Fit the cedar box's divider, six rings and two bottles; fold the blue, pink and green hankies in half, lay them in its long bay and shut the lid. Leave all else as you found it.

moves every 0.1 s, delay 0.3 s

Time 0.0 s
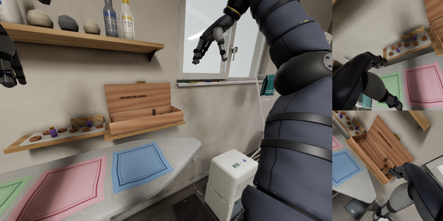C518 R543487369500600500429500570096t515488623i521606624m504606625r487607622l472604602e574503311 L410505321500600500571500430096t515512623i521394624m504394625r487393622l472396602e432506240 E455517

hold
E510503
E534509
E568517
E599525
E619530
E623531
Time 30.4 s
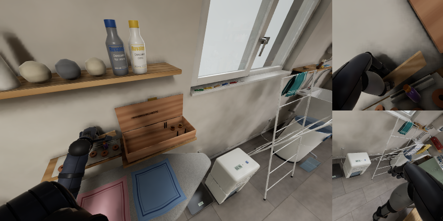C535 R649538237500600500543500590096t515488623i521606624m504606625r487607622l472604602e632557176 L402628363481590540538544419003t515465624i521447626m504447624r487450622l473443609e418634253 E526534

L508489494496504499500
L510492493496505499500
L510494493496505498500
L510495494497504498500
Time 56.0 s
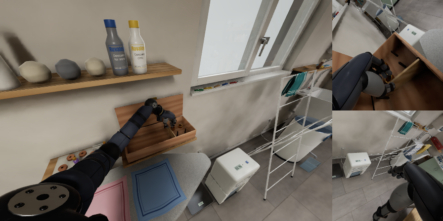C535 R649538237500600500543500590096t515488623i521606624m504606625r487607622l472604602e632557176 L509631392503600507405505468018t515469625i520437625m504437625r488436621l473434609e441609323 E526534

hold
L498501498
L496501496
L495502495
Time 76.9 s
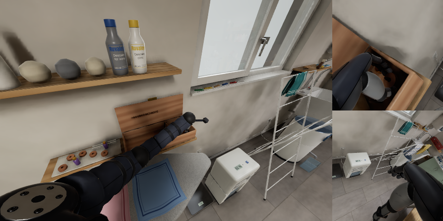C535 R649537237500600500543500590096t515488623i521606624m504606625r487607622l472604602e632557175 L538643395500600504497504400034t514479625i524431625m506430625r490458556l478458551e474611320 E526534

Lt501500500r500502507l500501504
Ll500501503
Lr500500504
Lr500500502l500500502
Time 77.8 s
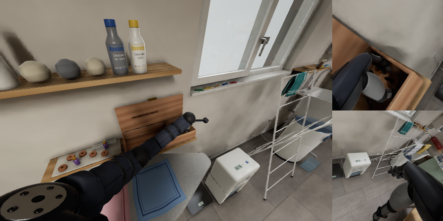C535 R649537237500600500543500590096t515488623i521606624m504606625r487607622l472604602e632557175 L538643395500600504497504400043t515482625i524424625m506425625r490460566l479461558e474611320 E526534

L499490499m500499500l500500501
L499484500
L499480500
L496476499
L491474497
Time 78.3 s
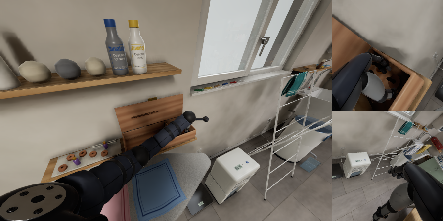C535 R649537237500600500543500590096t515488623i521606624m504606625r487607622l472604602e632557175 L537641395500600504497504400045t515483625i524424625m506424625r490460566l479461560e473611320 E526534

L483473494500499500500
L474476491499498500500e479500504
L465485486499496500500
L457492483500493500500
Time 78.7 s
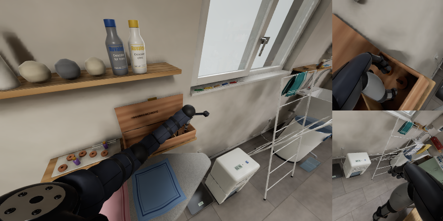C535 R649538237500600500543500590096t515488623i521606624m504606625r487607622l472604602e632557175 L534628393500600504498504400045t515483625i524424625m506423625r490460566l479461560e471609322 E526534

L454497481500492500500
L453499481499492501500
L453500480499491501500
L453499480499491500500
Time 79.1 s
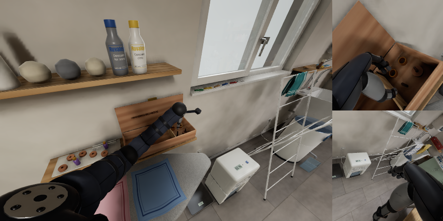C535 R649538237500600500543500590096t515488623i521606624m504606625r487607622l472604602e632557176 L519624387500600504505504400045t515483625i524424625m506423625r490460566l479461560e461612321 E526534

L453499480499491500500
L453500480499491501500
L453500480500491501500e464504486
L453499481500491500500
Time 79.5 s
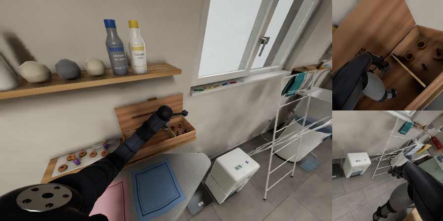C535 R649538237500600500543500590096t515488623i521606624m504606625r487607622l472604602e632557176 L499623379500600504518504402045t515483625i524424625m506423625r490460566l479461560e446617316 E526534

L453499481499491500500
L453500480499491500500
L453500480499491501500
L453499480499491501500
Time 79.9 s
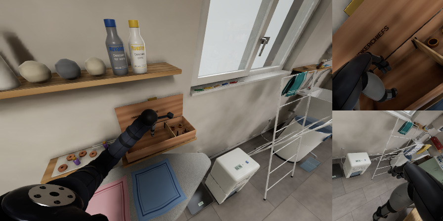C535 R649537237500600500543500590096t515488623i521606624m504606625r487607622l472604602e632557175 L476623369499600504532504405045t515483625i524424625m506423625r490460566l479461560e428620307 E526534

L453499480500491500500
L453500481500491500500
L453500481499492501500e470495469
L453501481499493501500e472495466
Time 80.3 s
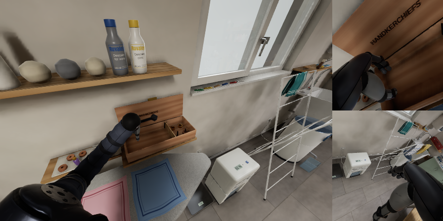C535 R649537237500600500543500590096t515488623i521606624m504606625r487607622l472604602e632557175 L456622360499600504544504411045t515483625i524424625m506423625r490460566l479461560e414620296 E526534

L453502482500493501500
L453503483500493500500
L453502482500493500500
L454502482500494501500
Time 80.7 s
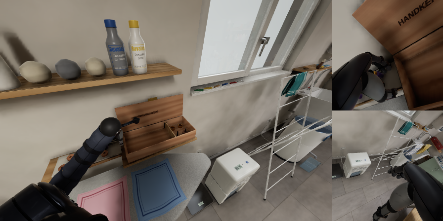C535 R649538237500600500543500590096t515488623i521606624m504606625r487607622l472604602e632557176 L435623352498600503554504416045t515483625i524424625m506423625r490460566l479461560e402619281 E526534

L455502483500494501500
L456503484499494501500
L458503484499494501500
L460502485500494501500
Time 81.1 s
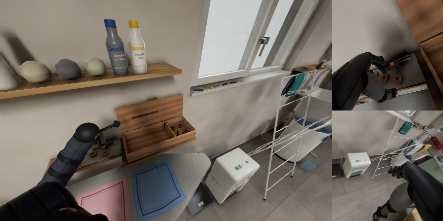C535 R649538237500600500543500590096t515488623i521606624m504606625r487607622l472604602e632557176 L415624345498600503562504422045t515483625i524424625m506423625r490460566l479461560e399620264 E526534

L462502486500494500500
L464502486500495500500e499498479
L466502487500496501500
L467502488500495501500
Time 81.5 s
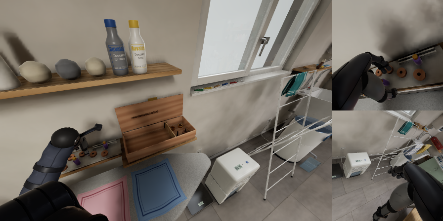C535 R649538237500600500543500590096t515488623i521606624m504606625r487607622l472604602e632557176 L399625339498600503568503427045t515483625i524424625m506423625r490460566l479461560e399621255 E526534

L469501489500495500500
L471501489500496500500
L473502490500496501500
L475503491500497501500
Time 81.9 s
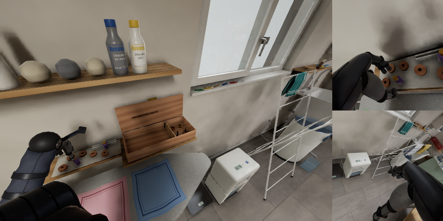C535 R649537237500600500543500590096t515488623i521606624m504606625r487607622l472604602e632557175 L384625333498600502573503432045t515483625i524424625m506423625r490460566l479461560e399620247 E526534

L479506494500498500500
L483509497500498500500
L487512499
L490514501
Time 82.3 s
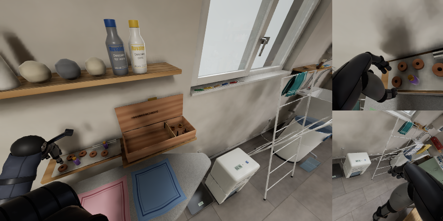C535 R649537237500600500543500590096t515488623i521606624m504606625r487607622l472604602e632557175 L372627329498600502576503435045t515483625i524424625m506423625r490460566l479461560e400620243 E526534

L493515502
L496514501
L497513500
L498511501
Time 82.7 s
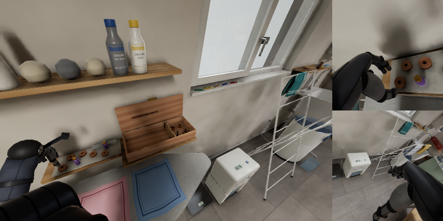C535 R649537237500600500543500590096t515488623i521606624m504606625r487607622l472604602e632557175 L367633329497600502577503436045t515483625i524424625m506423625r490460566l479461560e401621241 E526534

L499510501e502500496
L500508500
L500506500
L500504500
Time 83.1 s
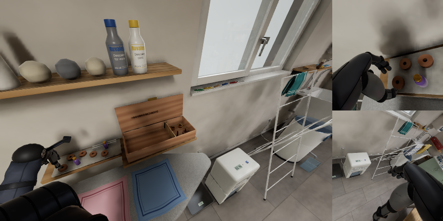C535 R649538237500600500543500590096t515488623i521606624m504606625r487607622l472604602e632557176 L366638329497600502577503436045t515483625i524424625m506423625r490460566l479461560e402622240 E526534

L500502500
hold
hold
L500503500
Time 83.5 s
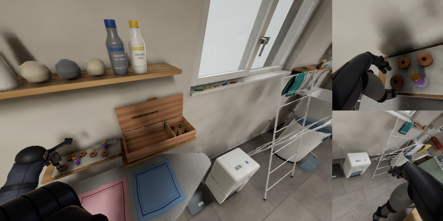C535 R649538237500600500543500590096t515488623i521606624m504606625r487607622l472604602e632557176 L366640329497600502577503436045t515483625i524424625m506423625r490460566l479461560e403622239 E526534

L500507500
L500510500
L500511500
L500511500
L500510500
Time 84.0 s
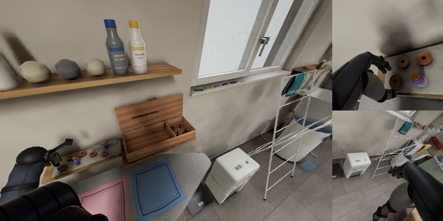C535 R649538237500600500543500590096t515488623i521606624m504606625r487607622l472604602e632557176 L366642329497600502577503436045t515483625i524424625m506423625r490460566l479461560e404623239 E526534

L500507500
L500505500
L500503500
hold
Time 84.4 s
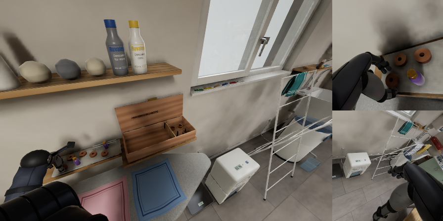C535 R649538237500600500543500590096t515488623i521606624m504606625r487607622l472604602e632557176 L366646329497600502577503436045t515483625i524424625m506423625r490460566l479461560e406624238 E526534

hold
Lt500495500i500504500m500504500
Lt500488500i500512500m500512500
Lt500495500i500502500m500502500
Lt501491498i499501499m500501499r500500498l500500498
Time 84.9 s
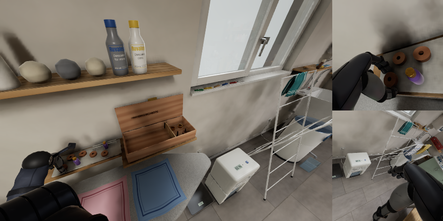C535 R649538237500600500543500590096t515488623i521606624m504606625r487607622l472604602e632557176 L366647329497600502577503436045t515483625i524424625m506424625r490460566l479461560e406624238 E526534

Lt501491498i499500499m500500499r500500497
Lt501494498i500501499m500501499l501500497
Lt500493498i500505499m500504499r500500497
Lt500491498m500505499r500500497l501499498
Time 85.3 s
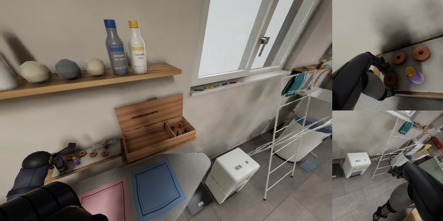C535 R649538237500600500543500590096t515488623i521606624m504606625r487607622l472604602e632557176 L366647329497600502577503436034t515477624i523428625m506428625r490460565l479461558e406624238 E526534

Ll500500498
L500499500r500500497l500500498
L499495500l500500498
L499491500t501491499i499504500r499499497l500499498
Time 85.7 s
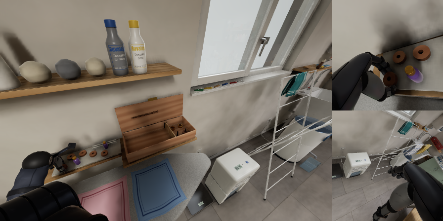C535 R649538237500600500543500590096t515488623i521606624m504606625r487607622l472604602e632557176 L366647329497600502577503436032t515476624i524430625m506430625r491460561l479460555e406624238 E526534

L500487500l500499498
L501483500
L501478499
L502474497t501491498i500505499r500499499l500499499
